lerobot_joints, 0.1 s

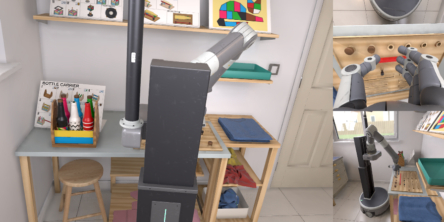R joints 63 52 45 121 -64 39 -83, 464 -135 118, 0 15 -99, -5 99 15, 44, tips 0 -35 176, 30 33 178, 0 32 178, -30 33 178. Torso joints 845. Base. Camera -971 51 814, 92 -2 -38, 1 -100 9
{"j1.pos": 62.9, "j2.pos": 52.4, "j3.pos": 44.9, "j4.pos": 121.3, "j5.pos": -63.7, "j6.pos": 39.0, "j7.pos": -83.3, "grip.pos": 29, "thumb_x.pos": 0.0, "thumb_y.pos": -34.8, "thumb_z.pos": 175.7, "index_x.pos": 30.3, "index_y.pos": 32.8, "index_z.pos": 178.1, "middle_x.pos": 0.0, "middle_y.pos": 32.5, "middle_z.pos": 178.5, "ring_x.pos": -30.3, "ring_y.pos": 32.6, "ring_z.pos": 178.0, "t1.pos": 845.3, "forward.pos": 0.0, "left.pos": 0.0, "turn_left.pos": 0.0}

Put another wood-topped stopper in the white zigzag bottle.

{"j1.pos": 64.5, "j2.pos": 56.2, "j3.pos": 42.4, "j4.pos": 117.1, "j5.pos": -66.1, "j6.pos": 39.0, "j7.pos": -84.6, "grip.pos": 29, "thumb_x.pos": 0.0, "thumb_y.pos": -34.3, "thumb_z.pos": 176.1, "index_x.pos": 30.3, "index_y.pos": 32.9, "index_z.pos": 178.1, "middle_x.pos": 0.0, "middle_y.pos": 32.5, "middle_z.pos": 178.7, "ring_x.pos": -30.3, "ring_y.pos": 32.7, "ring_z.pos": 178.1, "t1.pos": 844.8, "forward.pos": 0.0, "left.pos": 0.0, "turn_left.pos": 0.0}
